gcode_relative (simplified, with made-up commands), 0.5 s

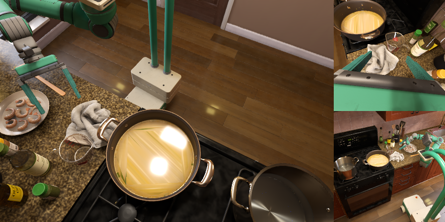R 497 168 1237, 30 61 -73, 89 -45 -2, 128. Camera 613 707 1900, -41 -24 -88, -54 84 2

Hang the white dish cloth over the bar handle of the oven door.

G91 G1 X6.8 Y-26.3 Z0.1 A0.4 B-1.0 C-2.9 S128.0
